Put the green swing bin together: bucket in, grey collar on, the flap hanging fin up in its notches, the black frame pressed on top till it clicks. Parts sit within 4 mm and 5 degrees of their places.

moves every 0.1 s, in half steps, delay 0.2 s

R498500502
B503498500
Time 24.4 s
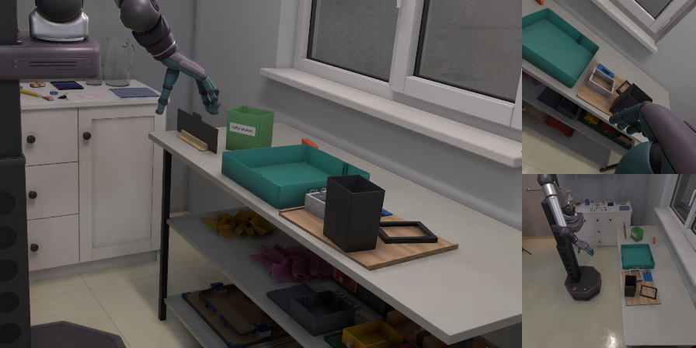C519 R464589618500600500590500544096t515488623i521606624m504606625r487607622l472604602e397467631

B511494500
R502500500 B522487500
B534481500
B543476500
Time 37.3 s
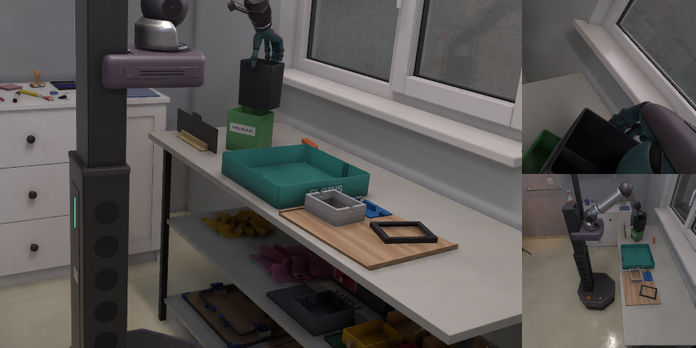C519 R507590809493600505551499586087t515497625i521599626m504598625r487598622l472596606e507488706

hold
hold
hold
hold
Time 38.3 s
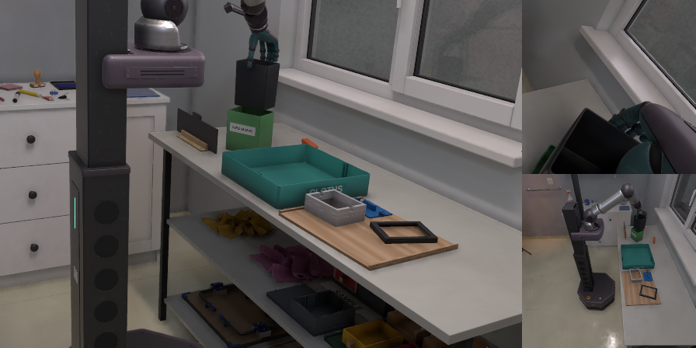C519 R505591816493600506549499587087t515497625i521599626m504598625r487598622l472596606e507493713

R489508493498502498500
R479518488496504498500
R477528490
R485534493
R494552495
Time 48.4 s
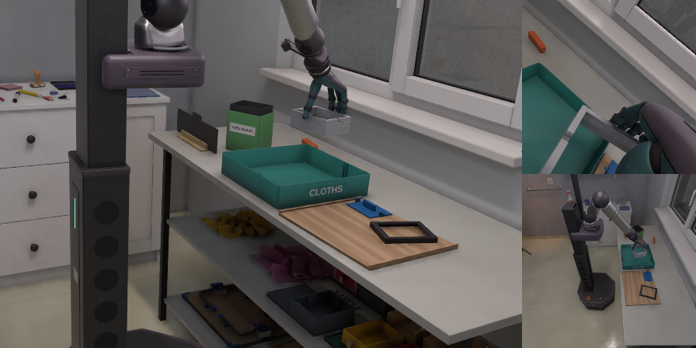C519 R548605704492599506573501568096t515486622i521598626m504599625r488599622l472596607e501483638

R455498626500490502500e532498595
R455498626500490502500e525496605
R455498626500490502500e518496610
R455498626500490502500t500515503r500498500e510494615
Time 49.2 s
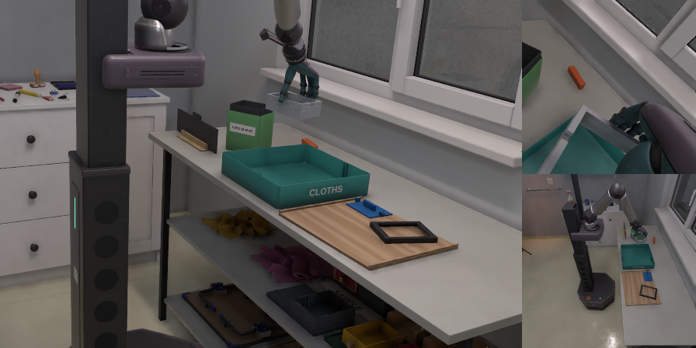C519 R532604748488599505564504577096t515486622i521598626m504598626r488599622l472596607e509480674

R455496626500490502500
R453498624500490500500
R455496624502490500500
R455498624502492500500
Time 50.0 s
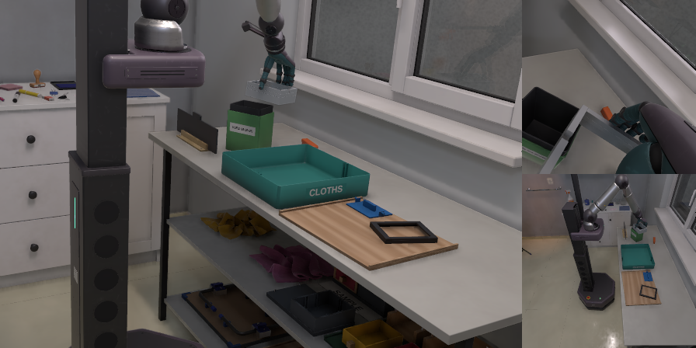C519 R516605793485599503555506583096t516487622i521598626m504598626r488599622l472596607e491481719

R466522587502494500500t501514503i499490501m499495500r500496500e437550579
R475526560e465546553
R487520531500498500500e487532529
Re497516514
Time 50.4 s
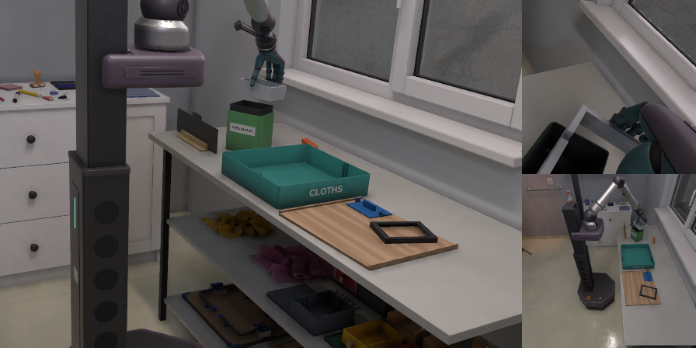C519 R509608813484599502551506586096t516487622i521598626m504598626r488598622l472596607e475488737

hold
Rt498514503m501496500r500496501
hold
R498498498
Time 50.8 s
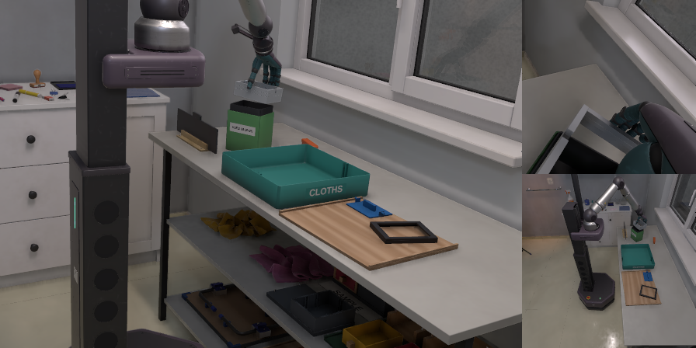C519 R508611817484599502550506586096t517487622i520598625m503598626r487598622l472596607e474492741

hold
R492504495500498498500t497514503r501497500
R485516493498496496500
R481524492496496496500
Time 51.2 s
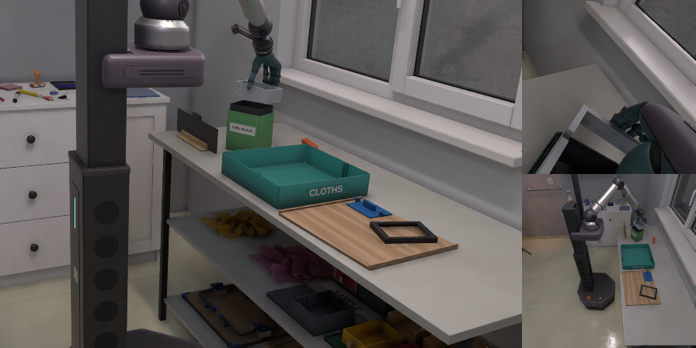C519 R507611817484599502550506586096t517487622i521598625m504598626r487598622l472596607e474492741

R482522494
R484516495
R485508493
R485506491502500498500
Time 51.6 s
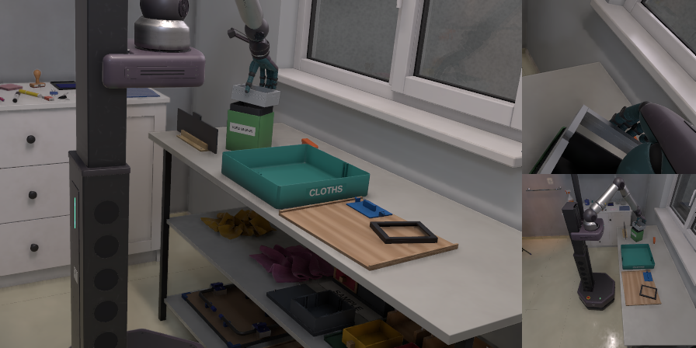C519 R505614817486599500549507587096t515486622i521598625m504598626r488598622l472596607e474493742

R487508493503500492500
R489516493505500488500
R492524497505500486500t500514503i500490502r500496501
R496526498503500490500
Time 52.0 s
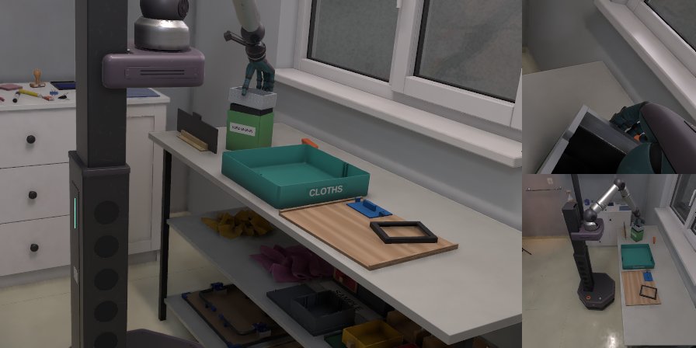C519 R503616816488599501549505587096t515486622i521598625m504598626r488598622l472596607e476493741

R498520500503500494500
R498514500t500507502i500495501m500498500r500498500
R498508498t499500500i500500499m500501500r500500499
R498502498500500498500t499498500i500502500m500502500r500503500l500502499
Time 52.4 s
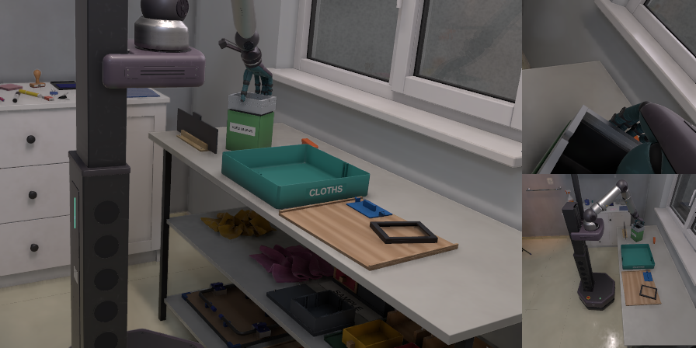C519 R502621816494600503549501587096t515486622i521598626m504598626r487598622l472596607e482497740

Rt499497499i500502500m500505500r500504500l500504498
Rt500495498i500510498m500510498r500511498l500511494
Rt500495496i500511496m500511497r500511497l500510495
Rt500498498i500509496
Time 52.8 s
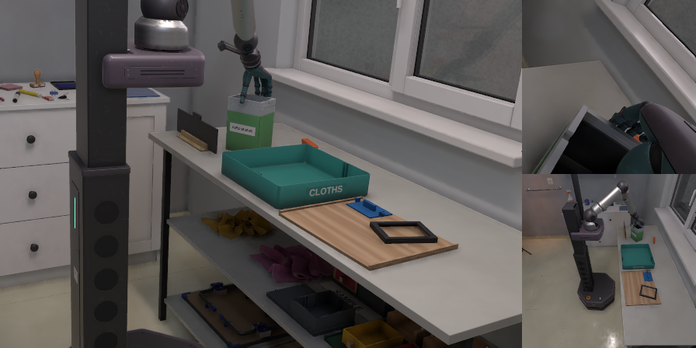C519 R502622816495600503549500587096t515483621i521600625m504600626r487601622l473596607e483498740

Rt500501500i500503498l500504497
Rt502503501l499504497
Rt501503501i500503498
R499500494t501501500
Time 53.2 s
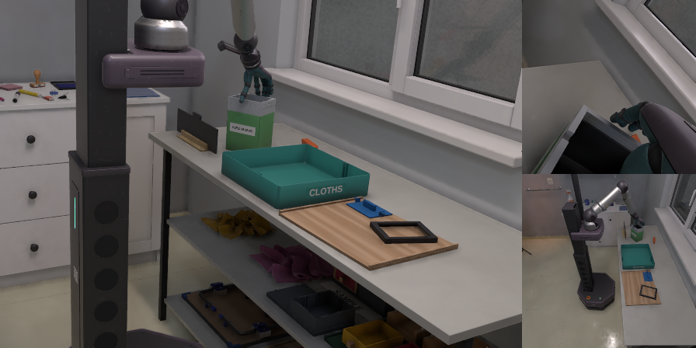C519 R502622816495600503549500587096t515480619i521608623m504611623r487611619l473606601e483498740

R499500492t499500500i500504498
Rt499500500
hold
hold
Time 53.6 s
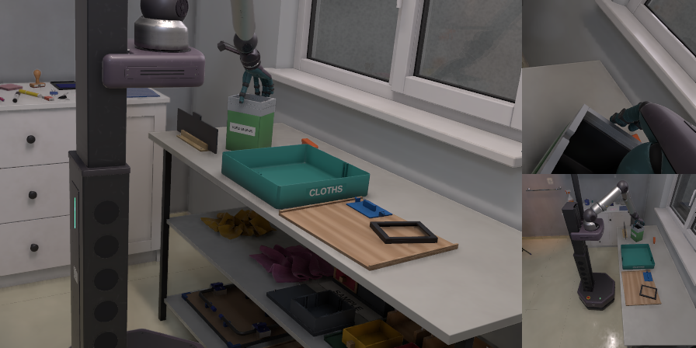C519 R502622816495600503549500587096t516483620i521607624m504611623r487612619l472609599e484498740

R500476496
R503456494t500503503i500493502m500494503r500495503l500494504
R510444481t500511505i500487502m500488503r500489503l501490506
R520450462t500511504i500487501m500488502r500488502l501490506
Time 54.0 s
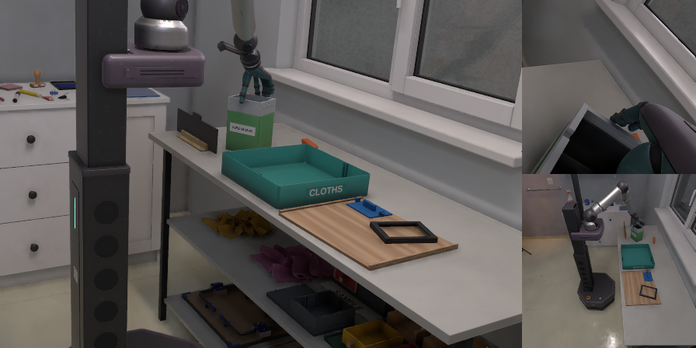C519 R502622816495600503549500587096t515483620i521607624m504611623r487612619l472609599e483497739

R538462435500502500500t500512502m500489500r500489501
R552472412500504500500t500509501i500493499m500488500r500488500l500497502
R564482395500506500500t500510500i500490500m500488500r500488500
R568486388i500489500m500488500r500488500l500498501
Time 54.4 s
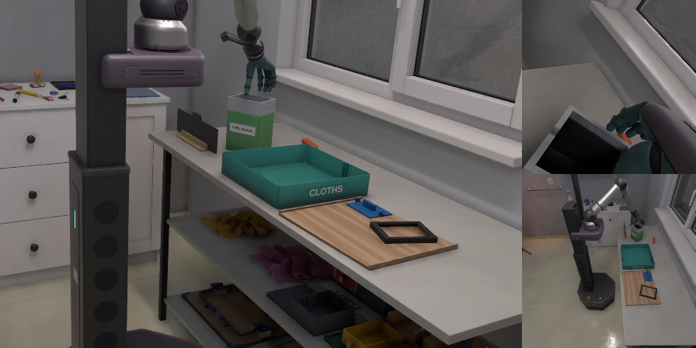C519 R505613810495600503549500587088t515493624i521592626m504599625r487599621l472599605e484489734

R568492386500506500500t500501499i500489500m500488500r500488500l500491504e586492389
R568494386500506500500t500507499i500489500m500488500r500488500l500491503e578498389
R568498386500506500500t500510500i501488500m500488500r500488500l500491503e566500389
R568498386500506500500t500512500i501495500m500488500r500488500l500488501e554500392
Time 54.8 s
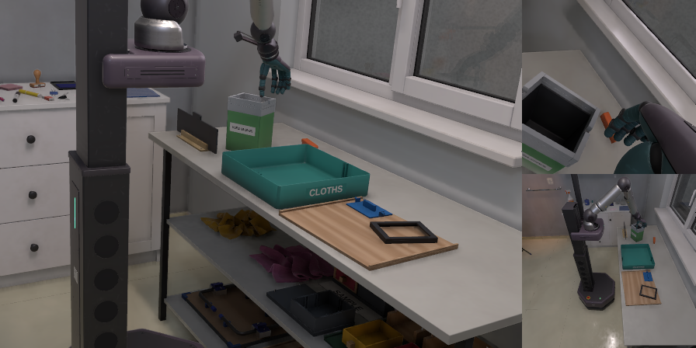C519 R517610792496600503552499585065t515503625i520580626m504584625r487585622l472596607e499486716

R569498384500506500500t500512500i500494500m500495500r500495500e546502394
R569498384500508498500t500511500m500495500r500495500
R569500384500508498500t500511500l500494499
R568500386500508498500t500501500i500497500m500498500l500491499
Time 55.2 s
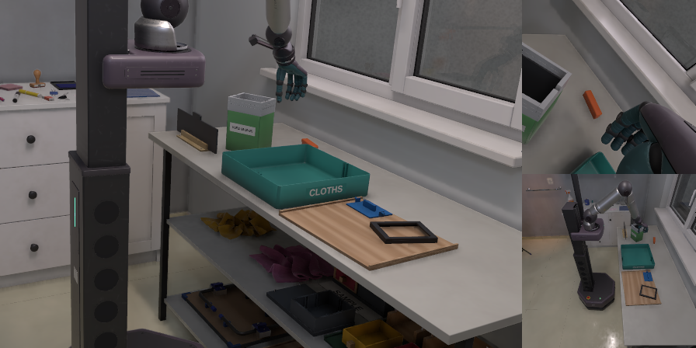C519 R530610773496600504555499583041t515514624i521571626m504570625r487571622l473580610e509486697

R568500386500506500500t500506499i500496499m500497500
R568498386500506500500t500501500i500499500m500499500
R568498386500508500500t500509499i500497499m500498500
R570498386500508498500t500502500i500503500m500501500
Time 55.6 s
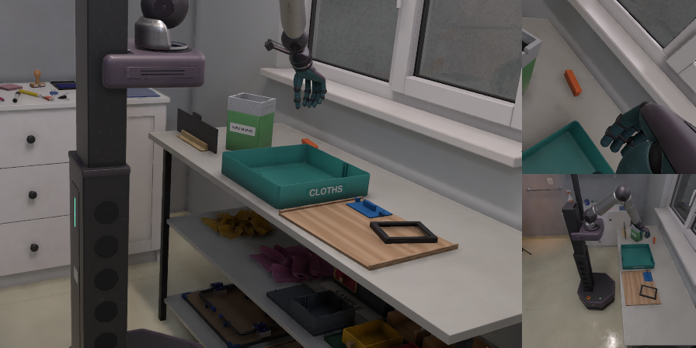C519 R542610753497600504559499581030t515522624i521566626m504568625r487568622l472571609e514487678

R568500386500508498500i500502500
R568500386500508498500
R568500386500508500500
R568500386500508500500
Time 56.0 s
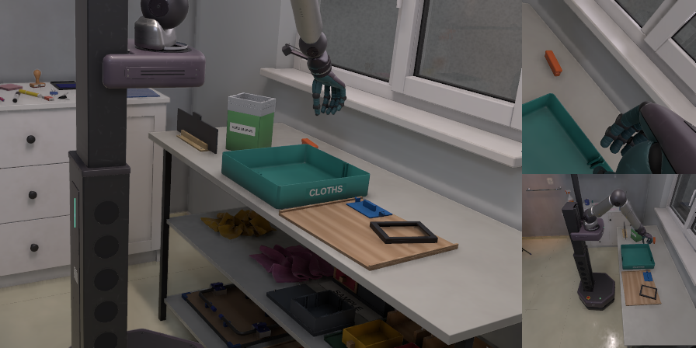C519 R555610733498600504562498578025t515527624i521566625m504567625r487568622l472570609e515489661

R568506388500506498500
R568514390500506498500
R566530391500506498500
R562546395500508498500
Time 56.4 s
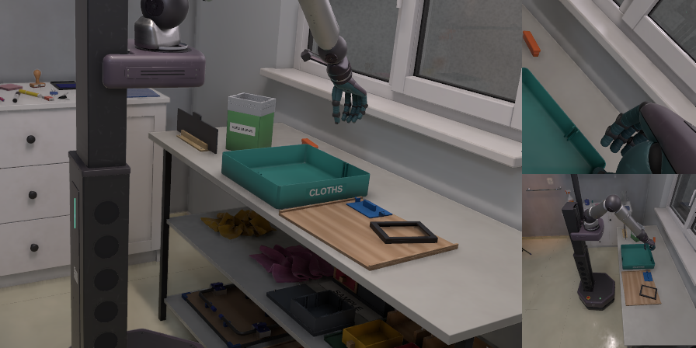C519 R567611713498600504566498575026t515526624i521567625m504568625r487568622l472570609e513492647

R555566406500508498500
R547584420500508498500e520586462
R538602437498506500500e523598470
R528614452498506500500e524610476
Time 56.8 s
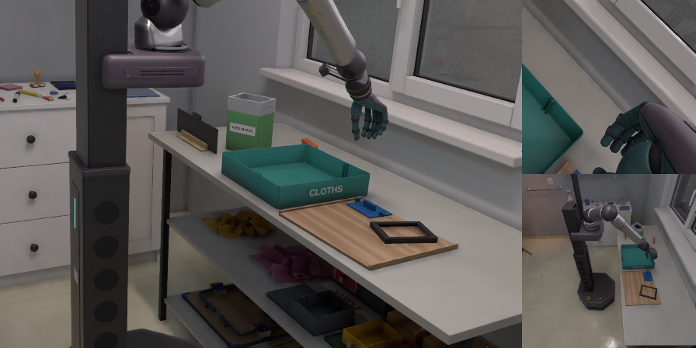C519 R579618695500600505569497572026t515526624i521567625m504568625r487568622l472570609e514503635

R517618469500506498500e520612480
R508614483500506498500e515606487
R501596492
R498574498
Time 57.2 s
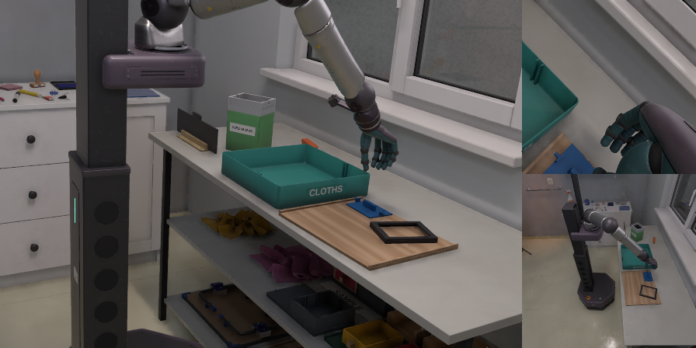C519 R585637686500600504572497570026t515526624i521567625m504568625r487568622l472570609e518521630

R498542500500502498500
R498518502
hold
hold
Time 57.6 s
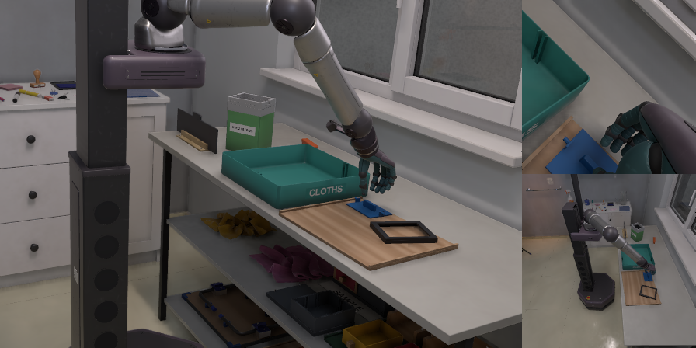C519 R586652685500600505573497568026t515526624i521567625m504568625r487568622l472570609e519535629

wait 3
R498498502
R498498504
hold
hold
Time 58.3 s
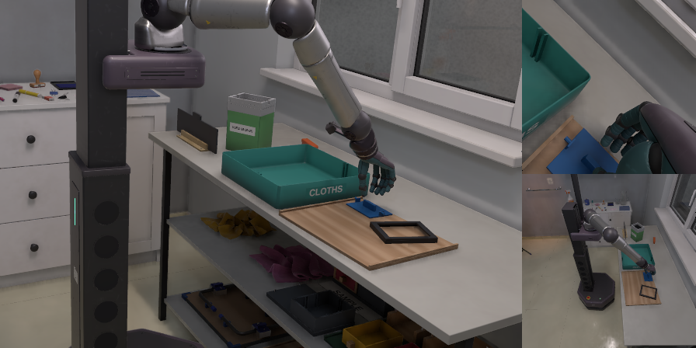C519 R586652685501600505573496568026t515526624i521567625m504568625r487568622l472570609e519535629

hold
R498518500
R496538498498498500500
R496550498
R496544498
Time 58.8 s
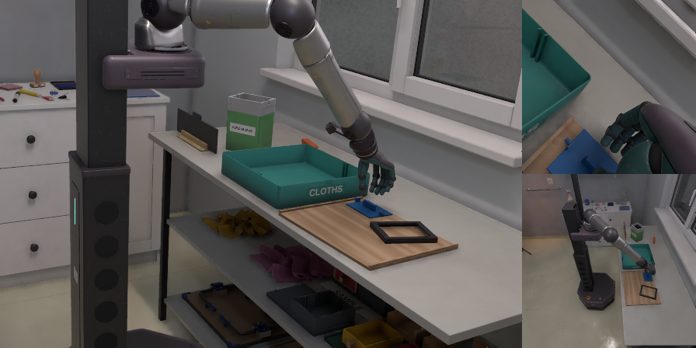C519 R586653685501600505573496568026t515526624i521567625m504568625r487568622l472570609e519536629

R498528498
hold
R498502500
Rt500504500i500495500m500495500r500495500l500495500
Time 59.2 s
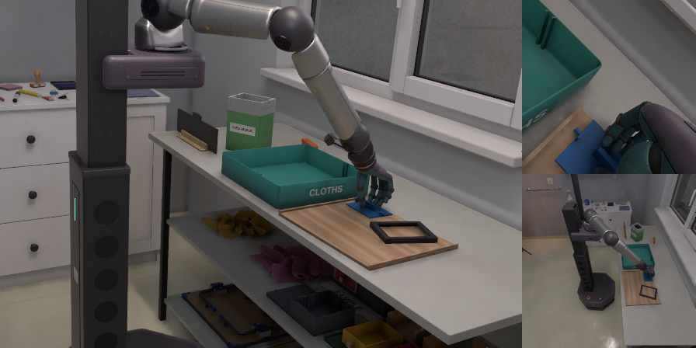C519 R585661685500600504573497569026t515526624i521567625m504568625r487568622l472570609e519543629

hold
Ri500495500m500495500r500495500l500495500
Rt500504500i500495500m500495500r500495500l500495500
Ri500495500m500495500r500495500
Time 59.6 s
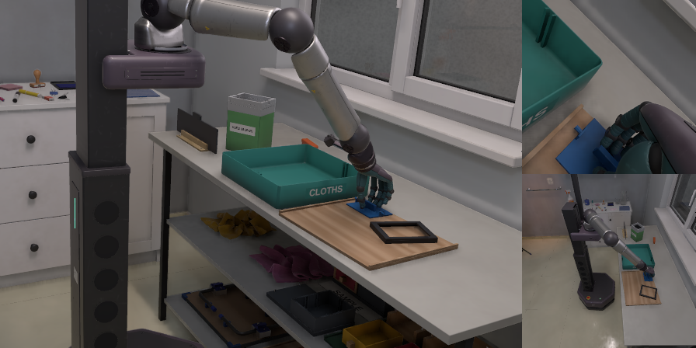C519 R585661685500600504573497569021t515528624i521564625m504564625r487565622l472567609e519543630

Rt499504500i500497500m500495500r500495500l500496500
Rt499504500i500500499m500495500r500495500l500496500
Rt499504500m500495500r500495500l500496500
Rt500505500i500501500m500495500r500495500l500496500
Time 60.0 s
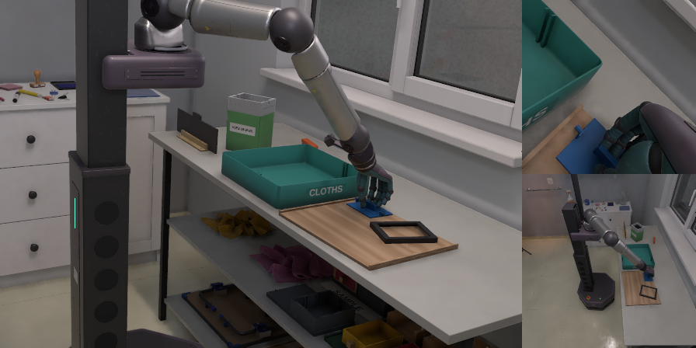C519 R586661685500600504573497569014t516531624i521560626m504558625r487559622l472562609e520543630

Rt500505500m500500499r500495500l500496500
Rt500505500i500501500m500500499l500496500
Rt500505500l500496500
Rt500506500
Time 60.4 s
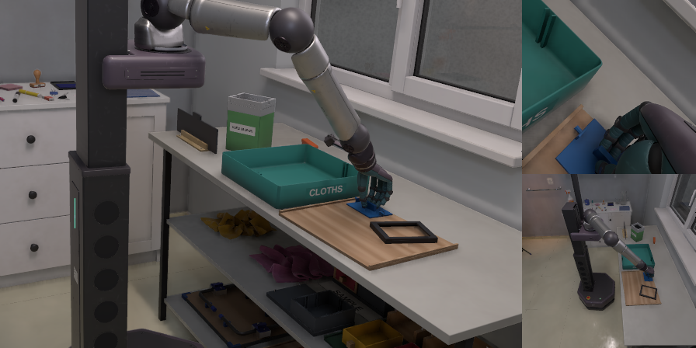C519 R586661685501600504573497569008t515536624i521561626m504555626r487553622l472557609e520543630

Rt500504499i500498500r500501500l501501500
Rt501509497i500495499m500497499
Rt501515494i500492498m500495498r500501499
Rt501517493i500491497m500494497
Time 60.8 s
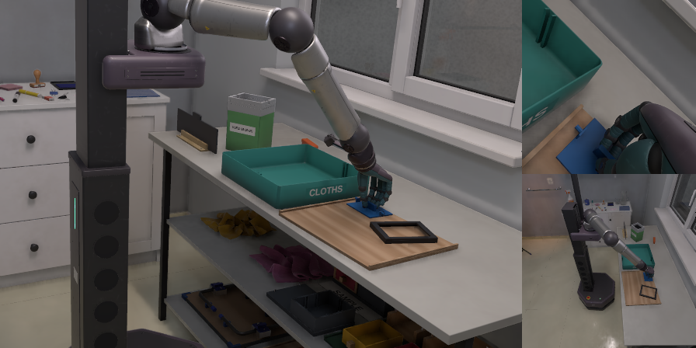C519 R585661685500600504573497569006t515538625i521562625m504557626r487552622l472553609e519543630

Ri499491497m501493497r501497499l500499500
Rr501498499
Ri499491497
Rm500493497
hold
R498496500
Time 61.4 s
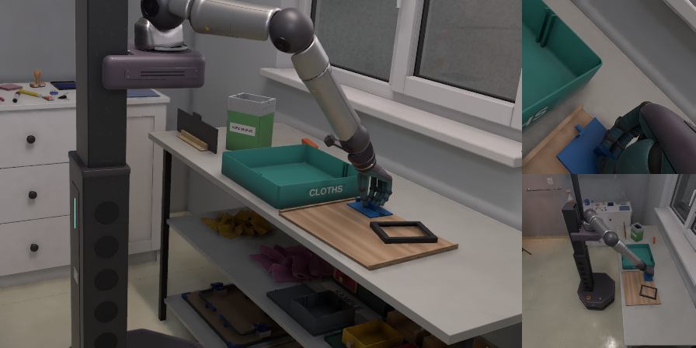C519 R586661685500600504573497569003t516540624i520560625m504556625r488552621l473554609e519543629

R498482500
R498462500
R498432500500498498500
R498406502500496498500
R498384504500494498500
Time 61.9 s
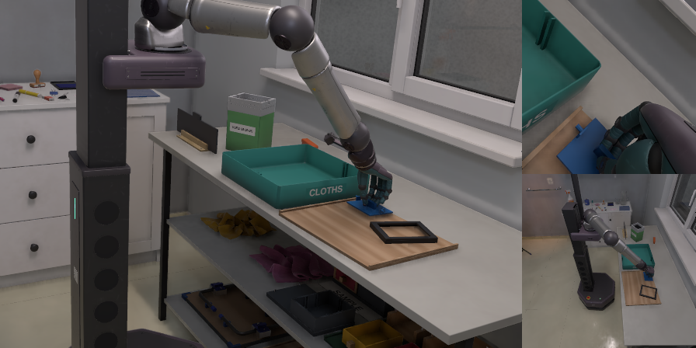C519 R585659685500600504573497569003t516540624i520560625m504556625r488552621l473554609e519541629

R495372506498492500500i500491497r499500500
R489366515498490500500
R480368526498488500500
R470376543500488500500
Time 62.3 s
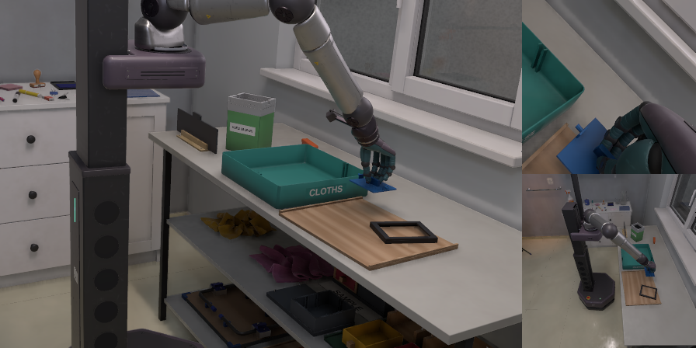C519 R585641685502600504570496571003t516540624i521560625m504556625r488552621l473554609e518525629

R460386561500488500500
R449404580498488500500r501499500
R439422593498488500500
R432446604498488500500
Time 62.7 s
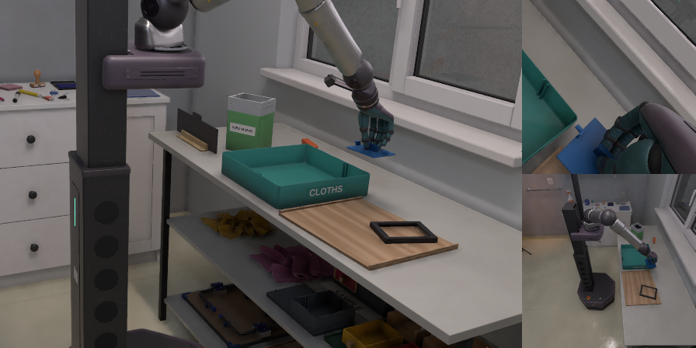C519 R581619691502600503565497576003t516540624i521560625m504556625r487553621l473554609e513505633

R428464610500488500500
R426480614500488498500
R426490614500488498500
R426496614498486500500
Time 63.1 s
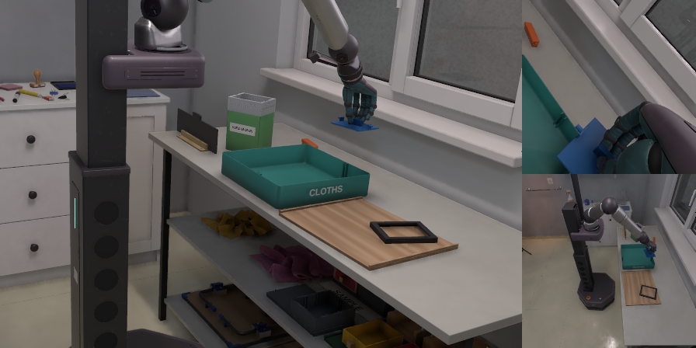C519 R570608709502600502560497580003t516540624i521560625m504556625r488552621l473554609e511492643

R426498614498486500500
R423498616498486500500
R423498616500488498500
R424498614500488498500
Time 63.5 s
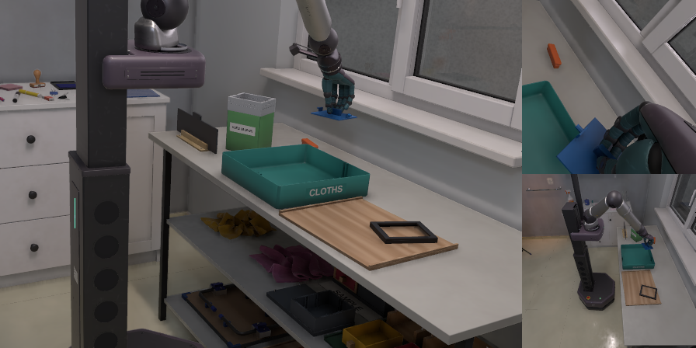C519 R557607729502600501553498585003t516540624i521560625m504556625r488552621l473554609e513488657

R426498614500488498500
R426498614498486498500
R425498616498486498500e482490611
R426498614498488498500e476492612
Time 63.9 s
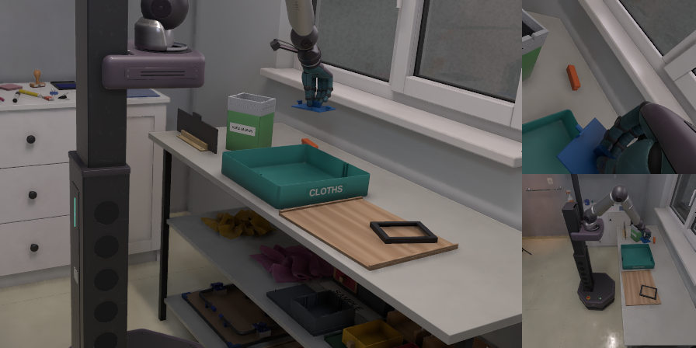C519 R544607749503600501547498588003t516540624i521560625m504556625r488552621l473554609e512485674

R426498614498488498500
R426498614500488498500
R426498614500488498500t500515494r500498499
R426498612500488500500
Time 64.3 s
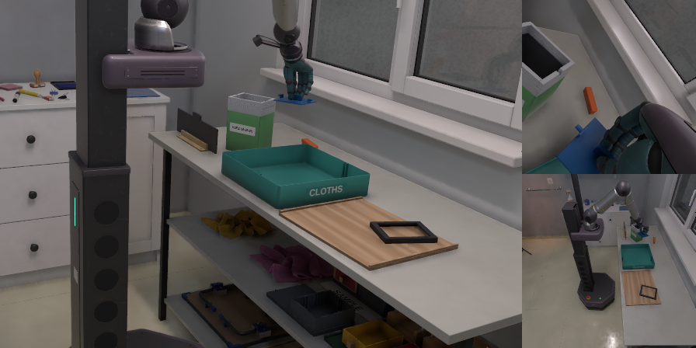C519 R531607769504600500539498592003t516540624i521560625m504556625r488552621l473554609e508483694

R426498612498488500500
R426500612498490498500
R426504612500490498500
R428510608500490498500
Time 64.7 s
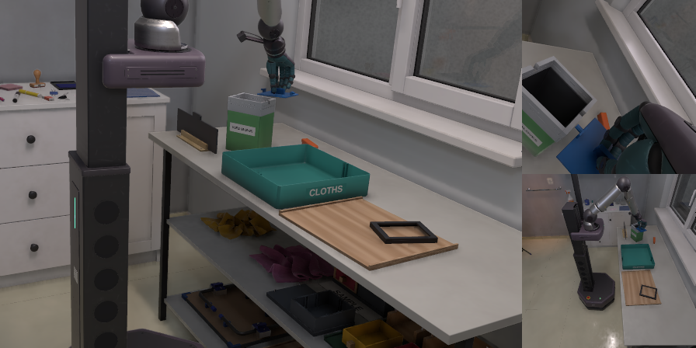C519 R519607789504600500533499595003t515540624i521560625m504555625r488552621l473554609e499483713

R435516599500492500500
R447522578500492498500
R461528555
R479520528
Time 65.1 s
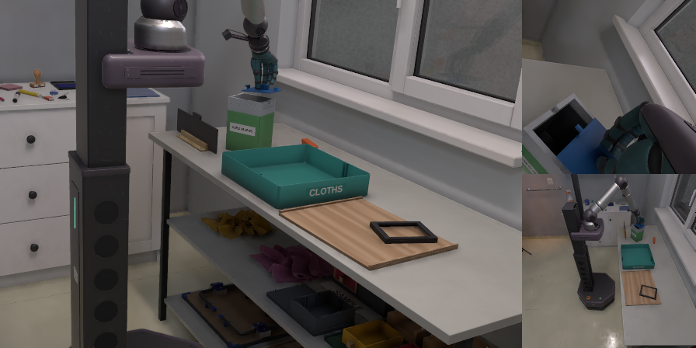C519 R506609809505600499527499596003t515540624i521560625m504555625r488552621l473554609e484486731

R491510509
hold
hold
hold
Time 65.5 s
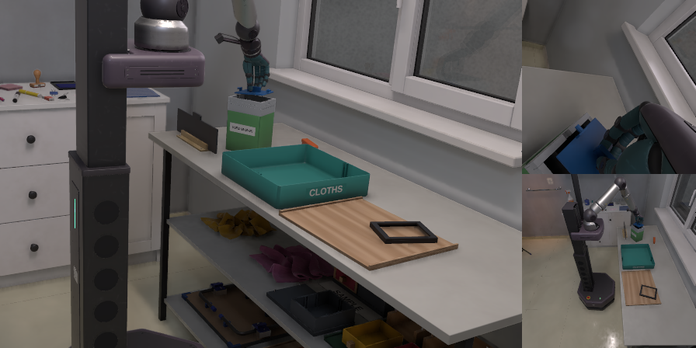C519 R501613816506600499525499597003t515540624i521560625m504555625r488552621l473554609e479491737

hold
R500498496
R501498494
hold
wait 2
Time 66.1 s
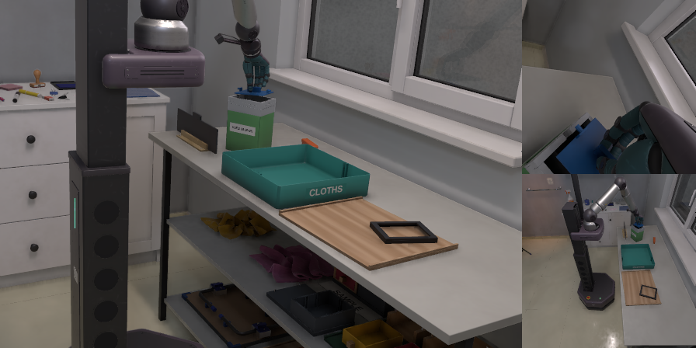C519 R501613816506600499525499597003t515540624i521560625m504555625r488552621l473554609e480491737

R497508494500498502500
R497516492502496504500
R495520491
R494514495
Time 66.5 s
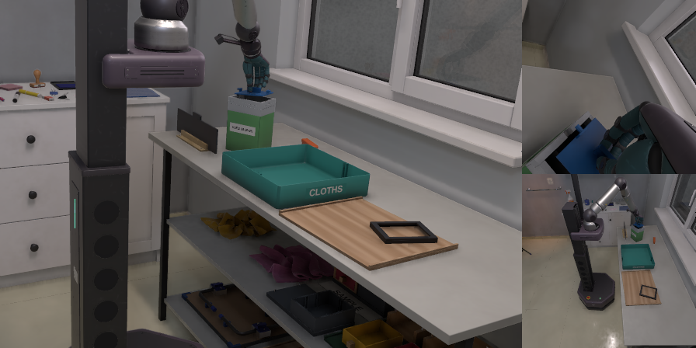C519 R501614816505600499524499597003t515540624i521560625m504555625r488552621l473554609e480491737

R492510499
R492506501502500502500
R496508500
R500514496504500504500
